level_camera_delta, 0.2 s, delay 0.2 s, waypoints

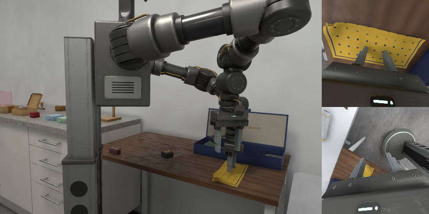R 219 219 737, 0 100 0, -96 0 -27, 60. L 323 394 1021, 0 100 0, 53 0 85, 44. Base. Camera 420, 0 12 99, 100 -2 0

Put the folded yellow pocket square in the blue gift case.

R500500500500500500500 L500512500500499499500 B500500500
